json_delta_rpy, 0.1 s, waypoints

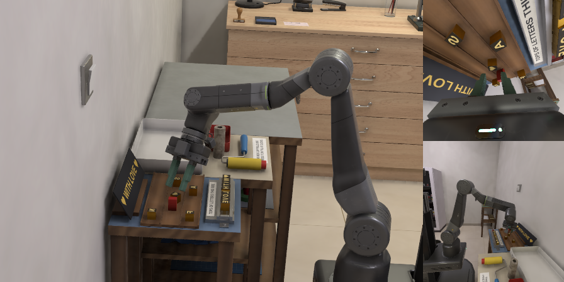R 573 -59 860, 28 47 -83, -86 51 0, 33. Base. Camera 453 1638 1711, 2 -92 -39, -100 -4 4

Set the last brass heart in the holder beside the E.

{"arm": {"position": {"x": 0.4, "y": -0.5, "z": -19.4}, "rotation": {"roll": -0.2, "pitch": 0.2, "yaw": 0.5}}, "base": {"forward": 0.2, "left": 0.6, "turn_left": 0.0}}
